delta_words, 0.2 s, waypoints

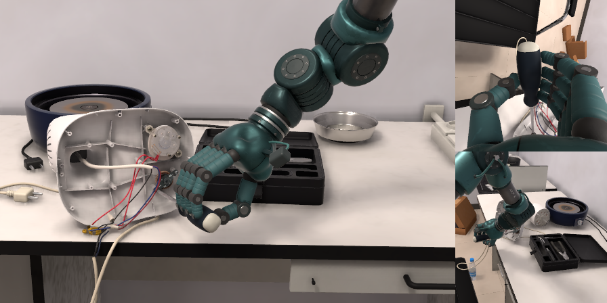R -31 422 954, -60 70 -38, -69 -70 -19, 24, tips 0 -23 145, 35 18 146, 12 19 146, -12 18 146, -35 16 146. Camera 510, 1 33 94, 100 -2 0

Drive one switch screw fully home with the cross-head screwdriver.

R down 1 away 1 tipnear 3 cw 1 tipleft 6 close 15t500527489i500488496m500485494r500490497l500491497
